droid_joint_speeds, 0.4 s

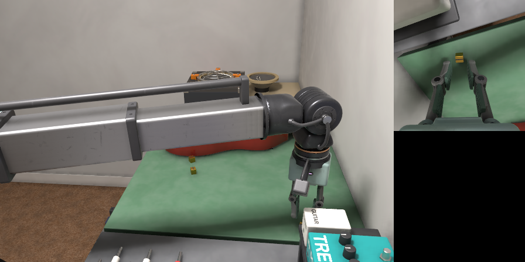R joints 74 91 194 194 0 -91 120, 278 -817 49, 0 0 -100, 25 97 0, 26. Torso joints 621. Base. Camera -322 -708 526, 88 16 -44, 16 -99 -5

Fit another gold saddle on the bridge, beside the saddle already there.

[0.00, -0.01, -0.001, -0.001, 0.00, 0.01, -0.02, 0.73, 0.000, 0.000, 0.000, 0.000]
